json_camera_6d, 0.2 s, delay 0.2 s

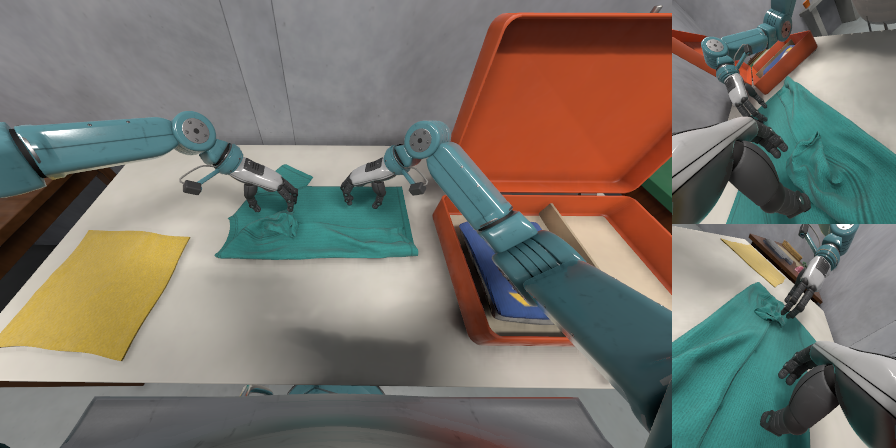R 70 -58 593, 0 58 81, -96 -21 16, 52, tips 15 13 124, 22 80 126, 4 80 125. L -156 -43 558, 0 58 81, -100 7 -5, 65, tips 15 -7 124, 21 -87 125, 4 -87 125. Base. Head 0 54. Camera 490, 0 -58 -81
{"right": {"position": [0.070, -0.058, 0.593], "rotation": [-0.265, 0.784, -0.562, -0.964, -0.214, 0.156], "gripper": 0.052, "thumb": [0.015, 0.013, 0.124], "index": [0.022, 0.080, 0.126], "middle": [0.004, 0.080, 0.125]}, "left": {"position": [-0.156, -0.043, 0.558], "rotation": [0.085, 0.809, -0.581, -0.996, 0.070, -0.048], "gripper": 0.065, "thumb": [0.015, -0.007, 0.124], "index": [0.021, -0.087, 0.125], "middle": [0.004, -0.087, 0.125]}, "base": [0.000, 0.000, 0.000], "head": [0.001, 0.951]}

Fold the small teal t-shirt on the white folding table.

{"right": {"position": [0.063, -0.056, 0.595], "rotation": [-0.264, 0.784, -0.562, -0.964, -0.214, 0.155], "gripper": 0.052, "thumb": [0.015, 0.014, 0.124], "index": [0.021, 0.080, 0.126], "middle": [0.004, 0.080, 0.125]}, "left": {"position": [-0.147, -0.045, 0.568], "rotation": [0.085, 0.810, -0.580, -0.996, 0.071, -0.048], "gripper": 0.081, "thumb": [0.015, 0.001, 0.124], "index": [0.021, -0.095, 0.125], "middle": [0.004, -0.095, 0.125]}, "base": [0.000, 0.000, 0.000], "head": [-0.001, 0.950]}
